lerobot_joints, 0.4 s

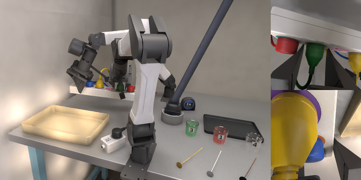R joints 43 40 57 58 102 28, 443 33 98, 44 12 -89, -22 98 3, 62. L joints 53 -9 124 17 79 -14, 267 -14 119, 28 -69 -67, 94 33 5, 51. Camera -68 803 424, 28 -90 -34, -95 -31 4
{"right_j1.pos": 42.7, "right_j2.pos": 40.0, "right_j3.pos": 56.9, "right_j4.pos": 58.4, "right_j5.pos": 101.9, "right_j6.pos": 27.8, "right_grip.pos": 82, "left_j1.pos": 53.3, "left_j2.pos": -9.1, "left_j3.pos": 124.5, "left_j4.pos": 17.3, "left_j5.pos": 79.1, "left_j6.pos": -14.0, "left_grip.pos": 68}

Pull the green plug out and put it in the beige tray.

{"right_j1.pos": 42.8, "right_j2.pos": 40.0, "right_j3.pos": 56.9, "right_j4.pos": 58.3, "right_j5.pos": 102.0, "right_j6.pos": 27.9, "right_grip.pos": 69, "left_j1.pos": 53.9, "left_j2.pos": -9.1, "left_j3.pos": 124.3, "left_j4.pos": 17.9, "left_j5.pos": 79.6, "left_j6.pos": -13.8, "left_grip.pos": 33}
